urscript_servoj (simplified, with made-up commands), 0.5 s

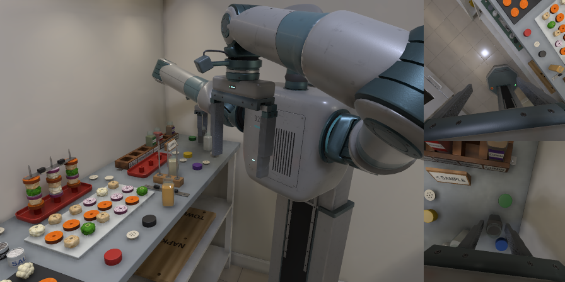R joints 150 75 52 85 -105 -71 -104, -199 -790 64, 0 0 -100, -85 -52 0, 61. L joints 115 29 -71 129 -53 98 -73, 349 94 329, 0 0 -100, 0 -100 0, 128. Torso joints 709. Base. Camera 740 508 563, -58 -75 -32, -79 61 2
right: servoj([2.6163, 1.3157, 0.9068, 1.4784, -1.8367, -1.2404, -1.8123])
right: rq_move(133)
left: servoj([2.0093, 0.5066, -1.2369, 2.2552, -0.9211, 1.7159, -1.2769])
left: rq_move(0)
set_torso([0.709])
set_base([0.000, 0.000, 0.0000])

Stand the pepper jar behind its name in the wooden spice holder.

right: servoj([2.6155, 1.3150, 0.9098, 1.4771, -1.8400, -1.2379, -1.8151])
right: rq_move(185)
set_base([0.000, 0.000, 0.0003])
